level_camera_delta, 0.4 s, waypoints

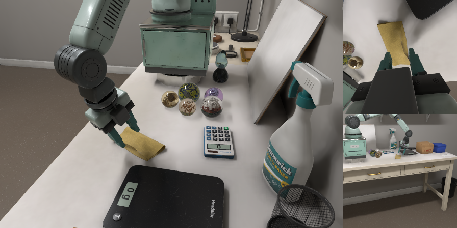R -122 371 479, 23 94 26, -61 35 -71, 44. Camera 425, -1 54 84, 100 2 0

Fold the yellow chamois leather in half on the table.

R508493510477500521500
